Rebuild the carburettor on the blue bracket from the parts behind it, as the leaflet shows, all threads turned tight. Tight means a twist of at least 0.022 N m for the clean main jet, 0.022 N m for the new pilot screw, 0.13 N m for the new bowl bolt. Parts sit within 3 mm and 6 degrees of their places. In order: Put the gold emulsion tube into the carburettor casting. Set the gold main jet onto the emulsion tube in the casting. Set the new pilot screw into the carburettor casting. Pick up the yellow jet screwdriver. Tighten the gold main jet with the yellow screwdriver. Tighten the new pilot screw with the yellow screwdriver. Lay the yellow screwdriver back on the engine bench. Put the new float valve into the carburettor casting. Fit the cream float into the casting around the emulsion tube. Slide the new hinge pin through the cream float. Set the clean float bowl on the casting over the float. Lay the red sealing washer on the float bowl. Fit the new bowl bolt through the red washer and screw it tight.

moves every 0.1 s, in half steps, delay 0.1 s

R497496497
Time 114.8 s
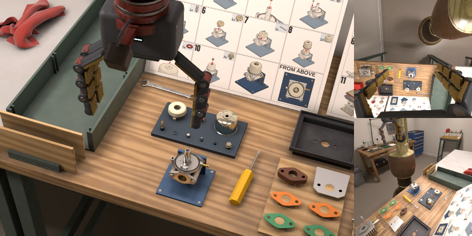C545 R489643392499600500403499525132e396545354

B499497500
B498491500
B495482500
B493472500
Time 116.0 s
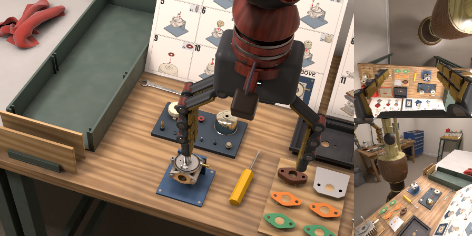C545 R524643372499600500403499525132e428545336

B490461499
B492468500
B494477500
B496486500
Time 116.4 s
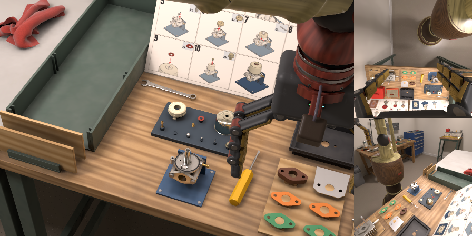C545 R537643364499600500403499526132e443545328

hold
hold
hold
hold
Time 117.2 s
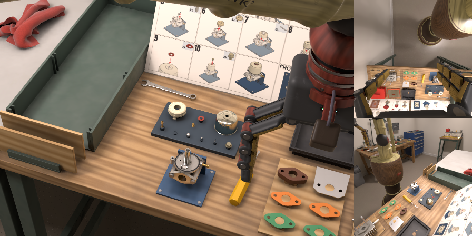C545 R539643363499600500403499526132e446545326

R490502515500500500460
R485510531500500500460
R478520552500502500460
R472524563
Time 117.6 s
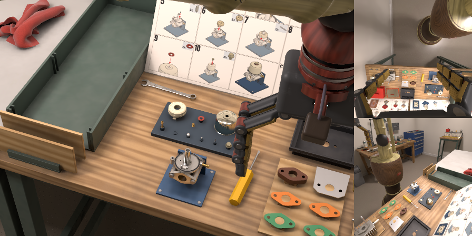C545 R538645367499600500403499526130e447545327

R469526570501502498460
R469526573501502498460
R469526573503502500460
R469528573503500500460
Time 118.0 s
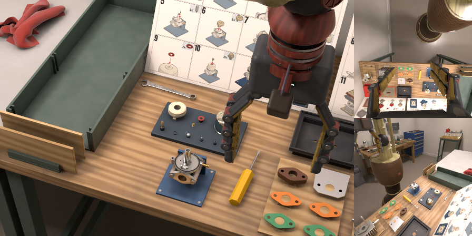C545 R532651382500600499404500528097e448546330

R469528573502500501460
R469526573502502501460
R469526573503502500460
R469526573503502500460
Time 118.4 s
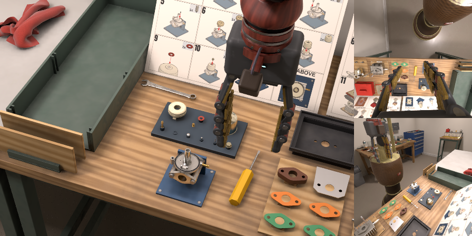C545 R526657397499600499404499529061e451548336

R468528574503502500460
R469528573503502500467
R469528573
R469528573
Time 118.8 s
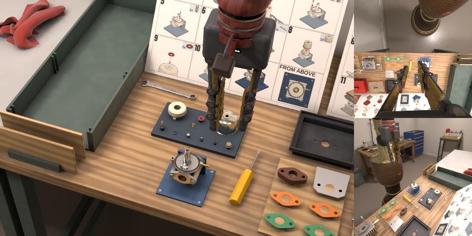C545 R520664412500600500405500530024e454550343

R470530571500502500500
R470532571
R469540573503502500500
R468548577503502500500
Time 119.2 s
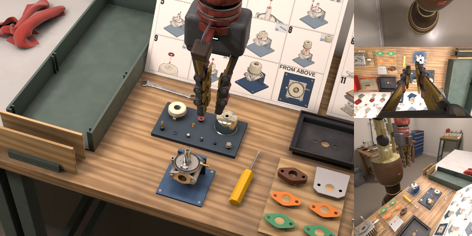C545 R514671428500600499405500531014e457553352

R467560579
R467566582
R467570579503502500500
R468570577
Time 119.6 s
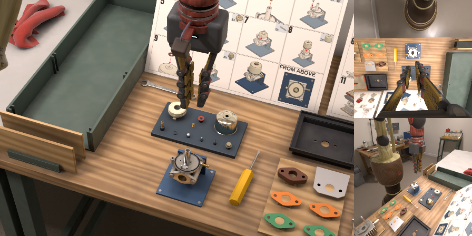C545 R507684444500600499405500532014e460560366

R467570576503502500500
R468570577
R470572578503502500500
R471572577
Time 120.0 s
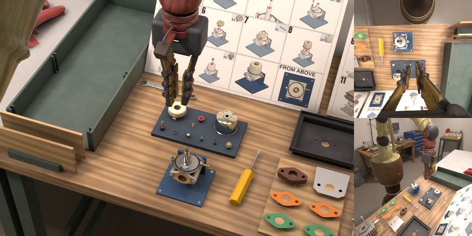C545 R501699460500600499406500533014e462569380

R472570570502502501500
R476568558
R485560537503502500500
R494548513
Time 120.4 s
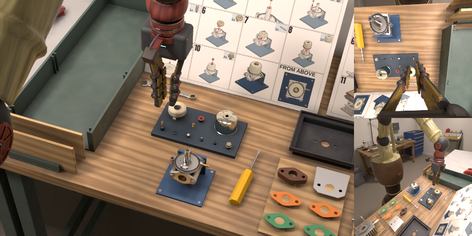C545 R495714474500600499406500535014e463581394

R500524500
R501506496
hold
hold
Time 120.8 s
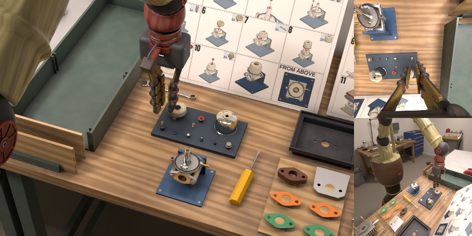C545 R495719475500600500406500535014e464585397

hold
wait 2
R501494496
hold
hold
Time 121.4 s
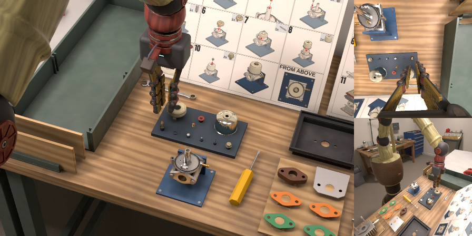C545 R495719475500600500406500535014e464585397

hold
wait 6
R495508483
R491518470
R490524471
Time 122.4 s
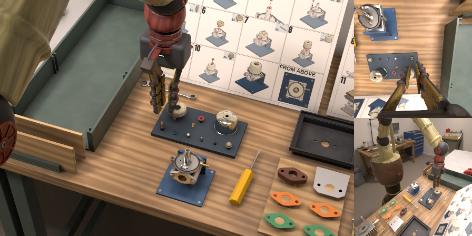C545 R495719474500600500406500535014e464585397

R494520485
R499522494
R500522497
hold
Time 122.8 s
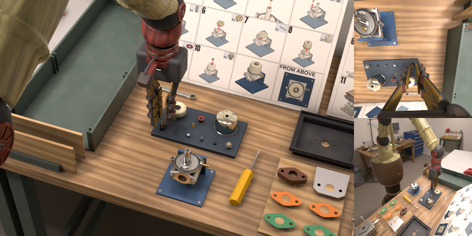C545 R494724470500600500406500535014e464586397

hold
R500496497
hold
hold
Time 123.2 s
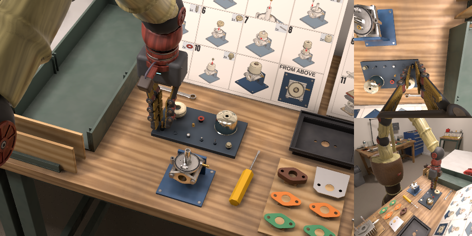C545 R494726470500600500406500535014e464586397

hold
R500496497500500500486
R500496497
hold
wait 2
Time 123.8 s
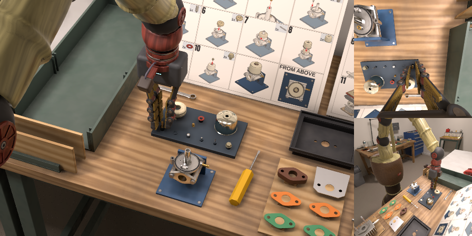C545 R494726470500600500406500535014e464587397

hold
hold
hold
hold
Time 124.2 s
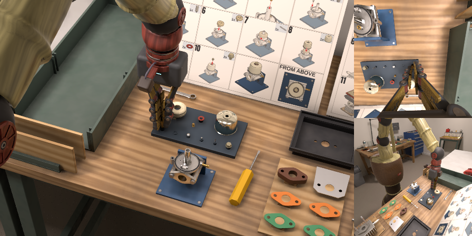C545 R494726470500600500406500535004e464587397

hold
hold
hold
R502476494
R504454485
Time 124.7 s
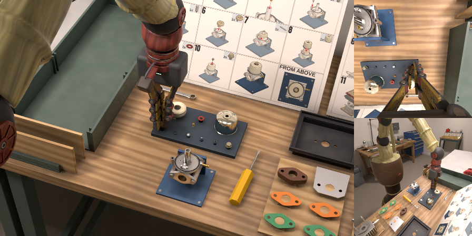C545 R494726470500600500406500535004e464587397

R512438463
R519438438
R526440423
R530442419
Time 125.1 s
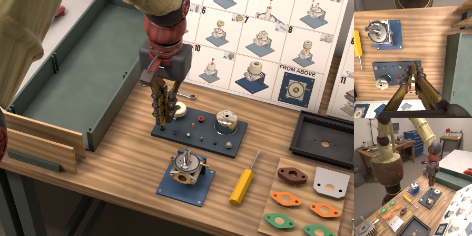C545 R496717464500600501406500535004e463579390

R530442419
R529444417
R526452421
R525464425
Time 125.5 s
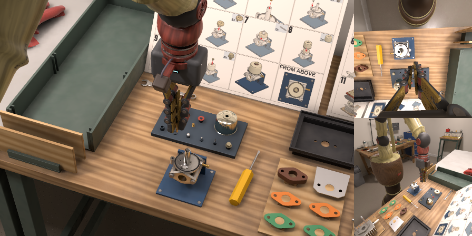C545 R502705448500600501406500535004e463568376

R515484443
R506504461
R500510482
hold
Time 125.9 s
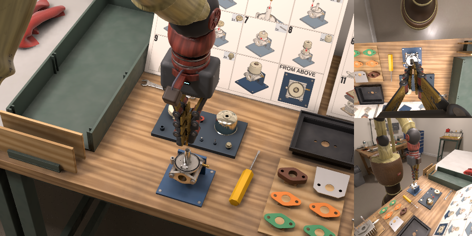C545 R506702436500600501406500535004e463564368

hold
hold
hold
hold
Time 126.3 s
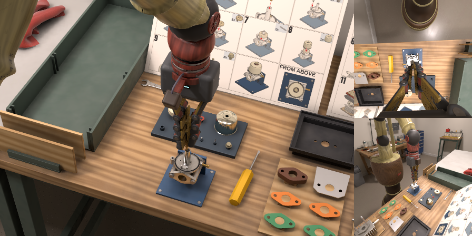C545 R506702435500600500406500535004e463564368

hold
hold
R497496497
hold
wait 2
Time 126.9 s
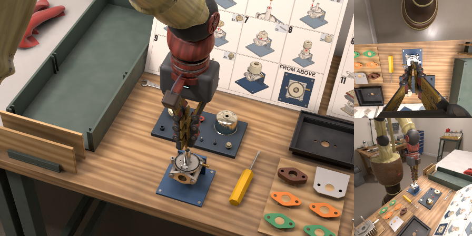C545 R506702435500600500406500535004e463564368

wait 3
R503500500
R504504501
R504508501
R501508498
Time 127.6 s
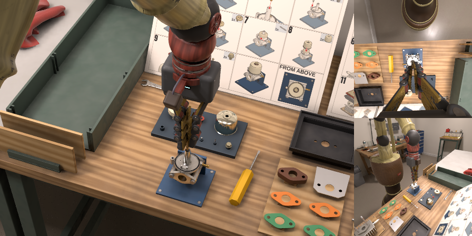C545 R506703436500600500406500535004e463564369

R500504497
R497502497
R497502497
R498504499
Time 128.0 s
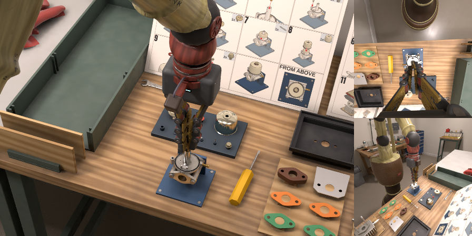C545 R506705435500600500406500535004e464565370

hold
hold
hold
hold
R497496497500500500510
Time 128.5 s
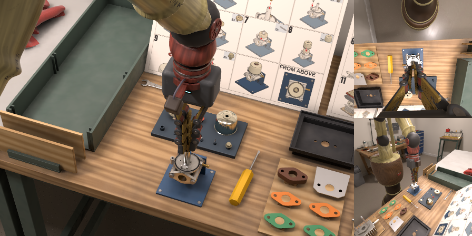C545 R507706436500600500406500535004e464566370

R497496497500500500506
hold
R500498497
hold
hold
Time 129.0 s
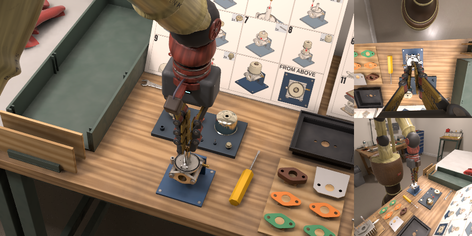C545 R506706435500600500406500535010e464566370

R498496499
hold
hold
hold
R499486507500488500500
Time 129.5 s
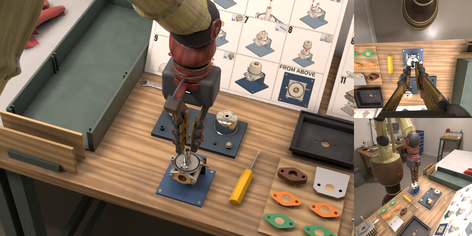C545 R506706435500600500406500535012e464566370

R500480518500474500500
R502486535500454500500
R502502545500440500500
R501516552500432500500
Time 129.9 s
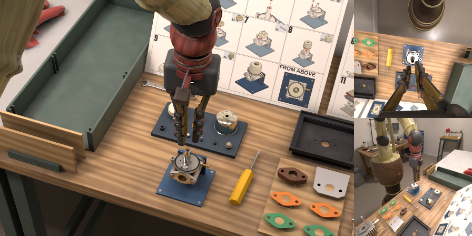C545 R507704440500600500401500513012e464566371

R503524554500430500500
R502528551501428498500
R502528551501428498500
R501528550501430498500
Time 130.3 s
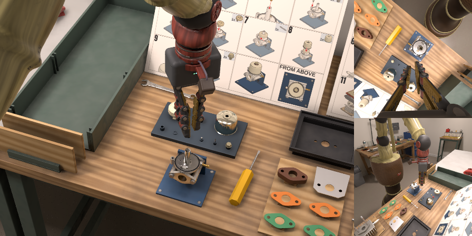C545 R507709452500600500407500464012e467572380

R502530551500430500500
R502530551500428500500
R502530551501428498500
R502530548503432500500
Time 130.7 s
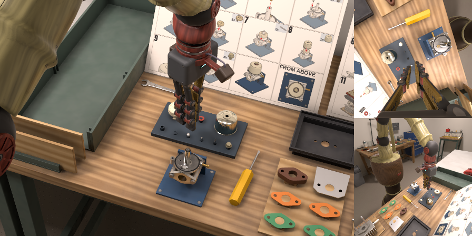C545 R508716463500600499436499423012e469580389

R502530545502438501500
R502532533500454500500
R500532518501472498500
R498518506
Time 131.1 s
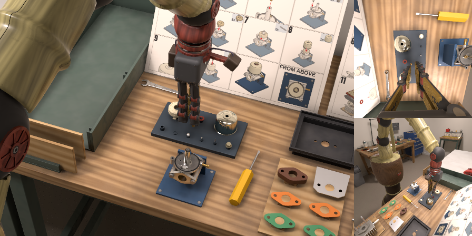C545 R509723471500600499469499405012e471588396

R498502499503496500500
hold
hold
hold
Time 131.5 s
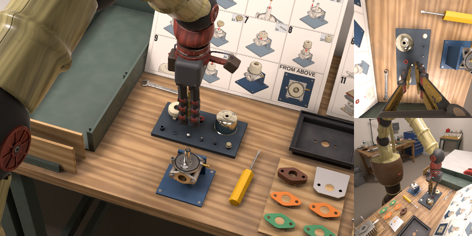C545 R509725471500600500473500404012e471590397

hold
hold
hold
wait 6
R500504500
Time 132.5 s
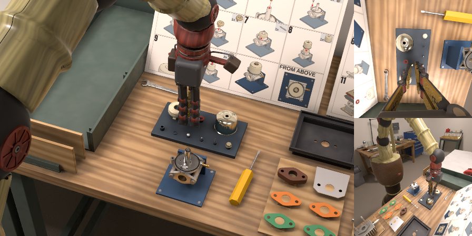C545 R509725472500600500473500404012e471590397

R499512502
R499516502
R500512500
R500504497
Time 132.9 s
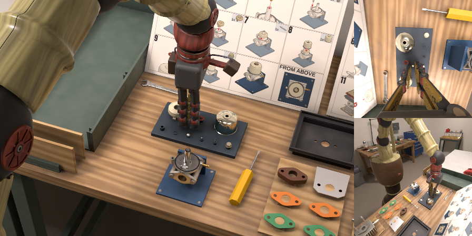C545 R509728472500600500473500404012e472591398

hold
hold
hold
R498498499500500500488
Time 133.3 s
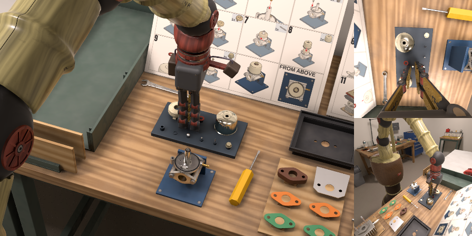C545 R509728472500600500473500404012e472592399

hold
hold
hold
hold
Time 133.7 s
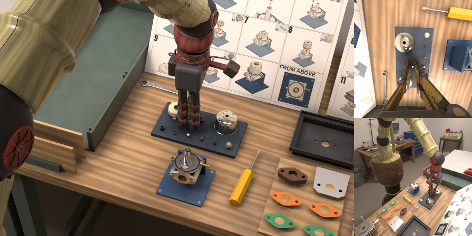C545 R509728472500600500473500404009e472592399

hold
hold
hold
hold
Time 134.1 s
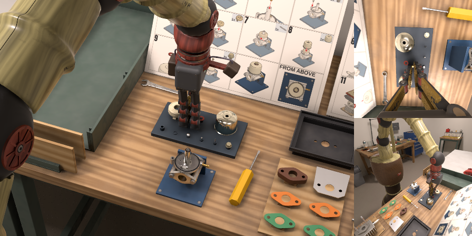C545 R509728472500600500473500404005e472592399

hold
R499474492500508500500
R498452483500518500500
R497442469500538500500
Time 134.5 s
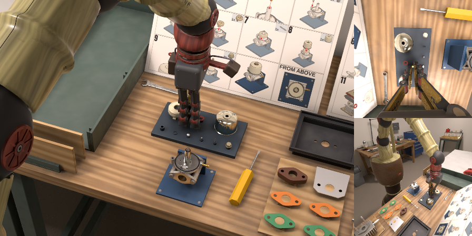C545 R509726471500600500469500405004e472591398

R495452455500558500500
R496460448500570500500
R497462446500572500500
R499462445499574502500
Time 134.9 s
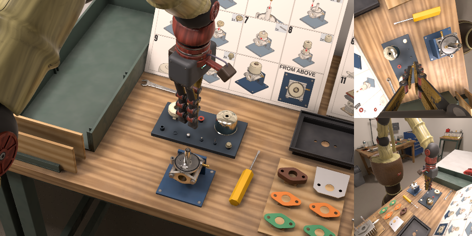C545 R508717463500600501434501425004e470582391

R496462445499574502500
R496464445499574502500
R496464445500574500500
R496462445500574500500
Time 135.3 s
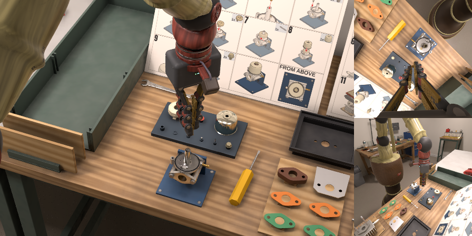C545 R508710452500600500405500468004e468574382

R496464445500572500500
R495470447499570502500
R496478451499564502500
R496494461499546502500
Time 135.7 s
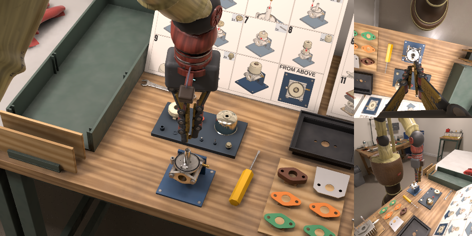C545 R507704441500600501402500518004e465567373

R494508469499528502500
R494510482498514499500
hold
R498494499500500500500
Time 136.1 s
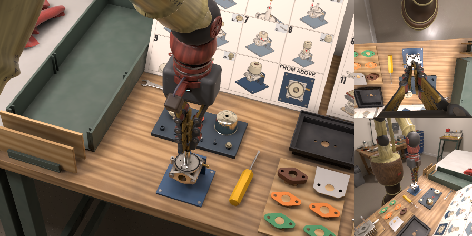C545 R507705436500600500407500536004e464566370

hold
hold
hold
hold
hold
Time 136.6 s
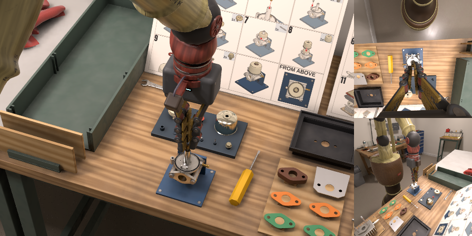C545 R507705436500600500407500536004e464566370

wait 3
R500502497
R501504498
R501506498
R500504500
hold
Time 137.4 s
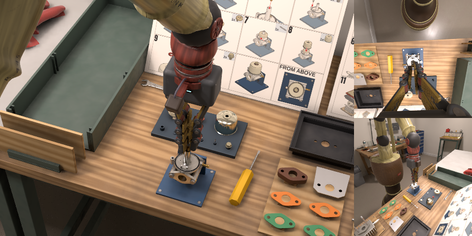C545 R507706436500600500407500536004e465566370

hold
R497500497
R496498499
hold
R498498499
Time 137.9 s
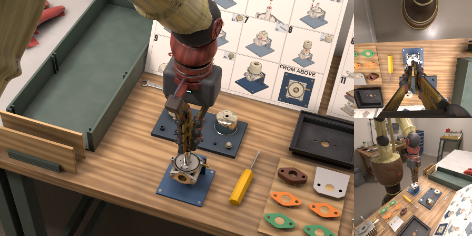C545 R507706436500600500407500536004e465566370

hold
R501496498
hold
R501496496
R498496496
